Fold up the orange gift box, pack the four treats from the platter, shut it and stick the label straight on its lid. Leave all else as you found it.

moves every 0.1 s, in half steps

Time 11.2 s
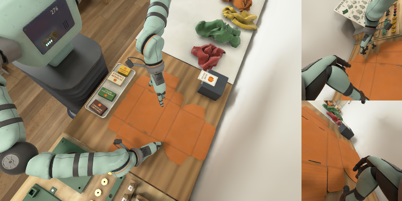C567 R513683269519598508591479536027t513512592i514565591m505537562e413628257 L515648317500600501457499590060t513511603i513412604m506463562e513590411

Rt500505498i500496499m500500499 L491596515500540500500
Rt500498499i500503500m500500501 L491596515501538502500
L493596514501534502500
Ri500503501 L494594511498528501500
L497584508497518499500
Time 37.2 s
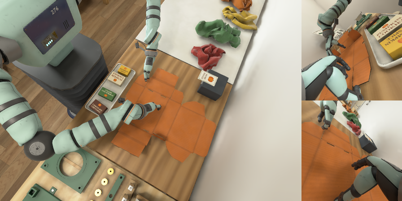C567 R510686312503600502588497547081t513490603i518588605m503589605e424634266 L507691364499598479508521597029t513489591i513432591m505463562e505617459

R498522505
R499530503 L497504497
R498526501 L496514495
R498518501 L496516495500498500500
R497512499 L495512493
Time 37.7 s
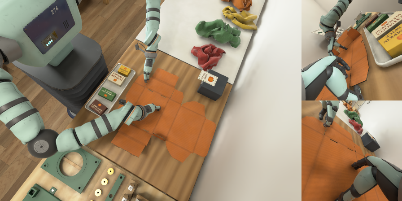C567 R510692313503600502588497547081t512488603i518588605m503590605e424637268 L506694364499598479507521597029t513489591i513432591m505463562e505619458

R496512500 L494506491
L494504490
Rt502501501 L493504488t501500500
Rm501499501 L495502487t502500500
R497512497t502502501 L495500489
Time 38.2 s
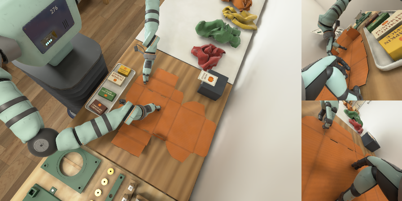C567 R510692313503600501588497547081t512488603i518588605m503590605e424637269 L505694362499598480507520598029t512490591i513432591m505463562e505621457

L494496491t502499500
Rt502503501m501500501 L495494493
Lt503498499
Rt503504501
Lt502497499
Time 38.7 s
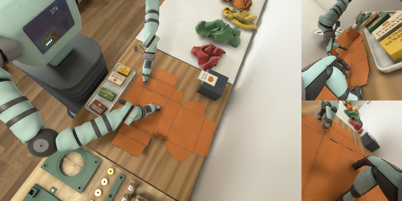C567 R510692313504600501588496547081t512487602i518588605m504589605e424637268 L505694361499598479507521598030t513490591i513432591m505463562e505622457

Rt503505502
Rt504506502 L498496494498500501500t501497499
Rm500500501 L498492494492500501500
L496486495486500502500
Rt505507502 L493476494477500503500e493498514
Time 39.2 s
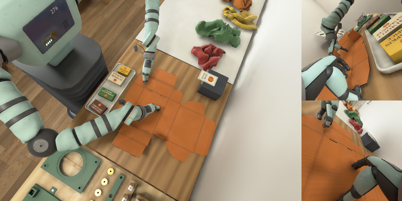C567 R510692313504600501588496547081t511487602i518588605m504589605e424637268 L505693361498596474507526596029t514490591i513432591m505463562e505621458

L495466493473500502500e479520528
Rm500501501 L495460489475498502500e472534533
Rt506508502 L492458481481500501500t500497498e484520515
L487460468e521466478
Rt507508502 L478464455500500500500t499498499e555410433
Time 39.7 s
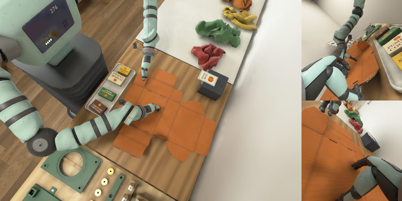C567 R510692313504600501588496548081t511489603i518588605m503590606e424637268 L503682358496590457507543590027t514488590i513432591m505463562e503620461

Rm501500501 L476472451507500501500e562382397
R498514501t507507502 L483476459511500500500t499502500e546384395
Rt506506501 L482484462510500498500t500502501e527420401
Rt505505501m499499501 L479494459508500499500t500502501e516450412
Rt505504500 L476510462511500500500e510464412
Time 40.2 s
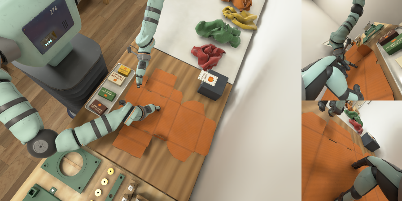C567 R510692312503600501588497548081t513490603i518588605m504591606e424637268 L497678345497593464507536593028t513488590i513432591m505463562e514596435

Rm499498500 L476524469514500498500e504474408
L481532469518500497500e497482408
Rt508504500 L485534469519500499500e492488411
Rt507504501 L485534474513500499500
Rt508505501m499498501 L487536479508500499500
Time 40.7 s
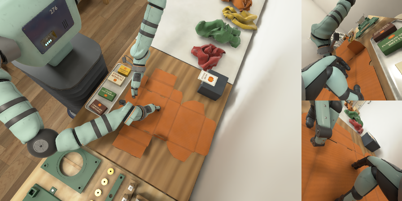C567 R510692312503600501588497548081t513489602i518588605m504591605e424637269 L492687337498597478507523597028t513489591i513432591m505463562e513593411

L492528486
Rt507505501 L495520493
Rm499497501 L497512499
L499502503
L497482519498504501500
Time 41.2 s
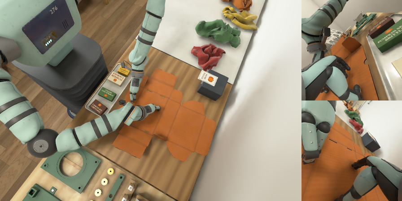C567 R510692312503600501588497548081t513489602i518588605m504590605e424637269 L491692335498598479507521598028t513489591i513432591m505463562e513596406

L493462537498508501500
Rt506505501 L489458552496512500500
L482466557494518500500
Rm499496501 L478488548494522502500
L479508532496524502500
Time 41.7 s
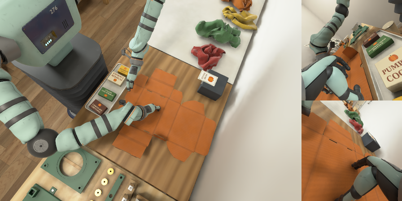C567 R510692312503600501588497548081t513489602i518588605m503590605e424637269 L486685347495597476521525595028t513489591i513432591m505463562e514593423

L486510519498516501500
hold
hold
hold
hold
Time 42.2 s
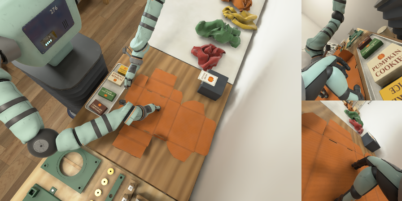C567 R510692312503600501588497548081t513489602i518588605m503590605e424637269 L485686350493597475527526593028t513489591i513432591m505463562e515597428

hold
L500500500
hold
Rm500496501
L499498498
Rt505505501
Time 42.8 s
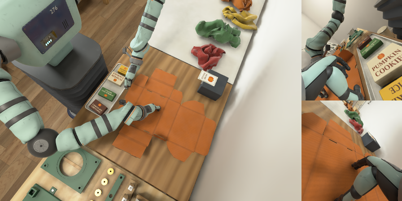C567 R510692312503600501588497548081t513489602i518588605m503590605e424637269 L485686349493597475527526593028t513489591i513432591m505463562e515597427

hold
hold
L502476506
L506454510
L517446515500494500500
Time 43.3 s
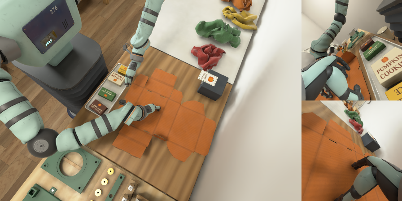C567 R510692312503600501588497548081t513489602i518588605m503590605e424637269 L486680351493597475527526593028t513489591i513432591m505463562e514593430

L531450518503488501500
L548484528504482500500
Rt504505501 L563522539506478500500
Rm500495502 L567542544506478500500
L560548542504478498500e497540540
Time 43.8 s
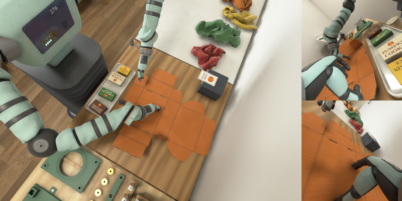C567 R510692312503600501588497548081t513489602i518588605m503590605e424637269 L501682360497598478509522597028t513489591i513432591m505463562e512591440

L537552528502486499500e499548524
Rm500495501 L515554511502494499500e502548506
L504542500
L498528496
L496514495
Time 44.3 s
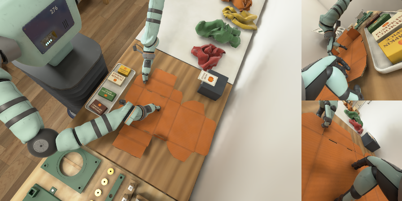C567 R510692313503600501588497548081t513489602i518588605m503590605e424637268 L504694362499598479504521598028t513489591i513432591m505463562e513602443

L497506493
L496504491t499500500
L495504489
L493504488
L494504490t500501500
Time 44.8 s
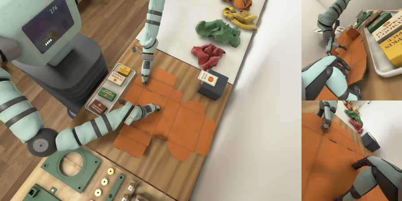C567 R510692313503600501588497548081t513489602i518588605m503590605e424637269 L504694361499598480504520598028t511488591i513432591m505463562e513601439

L494500491
L498496494t502501500
hold
L498496501t502500500
L498496501t501500500
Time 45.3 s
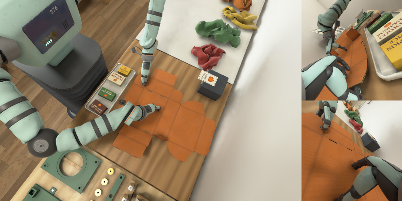C567 R510692312503600501588497548081t513489602i518588605m503590605e424637269 L503694360499598479504521598029t513489591i513432591m505463562e514600438

hold
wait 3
L501500502
L502502504
L501502502
L499504498t499500500
